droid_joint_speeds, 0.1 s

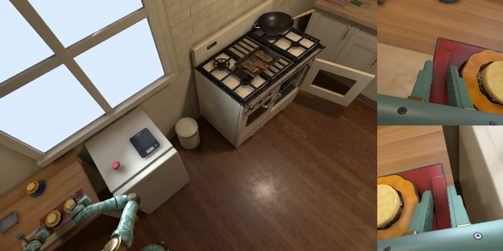R joints 56 31 -54 125 57 -120 -79, 543 -138 980, 76 -1 -66, 0 -100 1, 22. L joints 65 36 -65 126 59 -116 -71, 541 140 980, 76 1 -64, 1 -100 -1, 22. Torso joints 296. Base. Camera -194 -628 2218, 46 -24 -85, -63 -77 -13

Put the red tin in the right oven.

[0.01, -0.01, -0.01, -0.02, -0.01, 0.01, -0.01, 1.00, 0.00, 0.01, 0.00, -0.02, -0.01, 0.03, -0.02, 1.00, 0.000, -0.024, -0.077, 0.00]
